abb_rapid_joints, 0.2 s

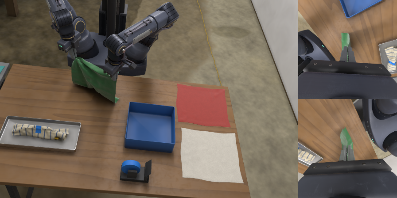R joints 33 6 57 110 -15 76 -31, 335 -144 218, -7 14 -99, -86 48 14, 3. L joints -5 36 33 77 -29 92 -78, 457 69 219, -16 -1 -99, 85 -50 -14, 2. Torso joints 414. Base. Camera 1541 139 1248, -68 7 -73, -3 99 12
T_ROB_R: MoveAbsJ [33.1,6.4,56.7,110.1,-14.8,75.7,-30.9], vmax, fine, tool0;
T_ROB_R: g_MoveTo 2.7;
T_ROB_L: MoveAbsJ [-5.0,36.3,32.8,77.2,-28.8,91.8,-78.5], vmax, fine, tool0;
T_ROB_L: g_MoveTo 2.5;
Set_torso [413.7];
Set_base [0.0,0.0,0.0];

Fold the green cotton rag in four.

T_ROB_R: MoveAbsJ [33.0,11.2,54.7,108.2,-19.1,74.6,-31.2], vmax, fine, tool0;
T_ROB_R: g_MoveTo 0.5;
T_ROB_L: MoveAbsJ [-6.8,41.2,31.6,72.5,-30.7,91.5,-78.7], vmax, fine, tool0;
T_ROB_L: g_MoveTo 0.0;
Set_base [-0.1,0.0,0.0];
